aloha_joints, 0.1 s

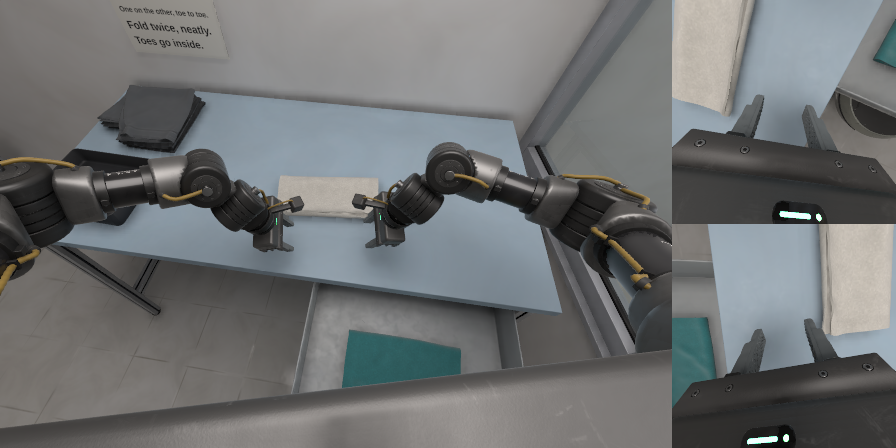R joints 54 32 -71 101 -68 -34 52, 517 -132 890, 26 29 -92, 97 -6 26, 53. L joints 71 24 -97 96 -52 -24 56, 529 67 889, 22 -33 -92, -97 6 -25, 53. Torso joints 847. Base. Head -6 56. Camera 125 -7 1531, 55 -6 -83, -10 -99 0
[1.234, 0.410, -1.702, 1.673, -0.905, -0.414, 0.982, 0.48, 0.944, 0.556, -1.242, 1.771, -1.179, -0.593, 0.913, 0.48, 0.847, 0.000, 0.000, 0.000, -0.104, 0.979]

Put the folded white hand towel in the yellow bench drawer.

[1.236, 0.409, -1.701, 1.691, -0.912, -0.428, 0.997, 0.48, 0.941, 0.566, -1.241, 1.794, -1.182, -0.601, 0.925, 0.48, 0.847, 0.022, 0.000, 0.036, -0.104, 0.979]
